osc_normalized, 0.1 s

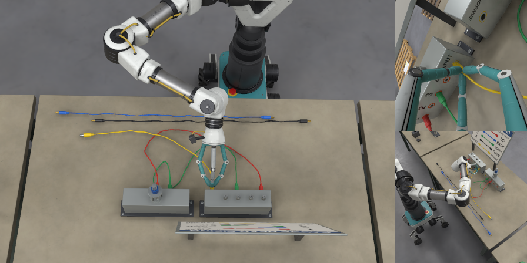R 718 -167 59, 76 0 -65, -65 0 -76, 3, tips 0 -5 198, 6 7 199, -7 7 199. Base. Camera 1305 -238 1703, -43 1 -90, -2 100 2

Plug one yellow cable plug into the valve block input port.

[-0.005, 0.000, -0.002, 0.000, 0.000, 0.000, 0.97, 0.000, 0.000, 0.000, 0.000, 0.000, 0.000, 0.000, 0.000, 0.000, 0.000, 0.000, 0.000]
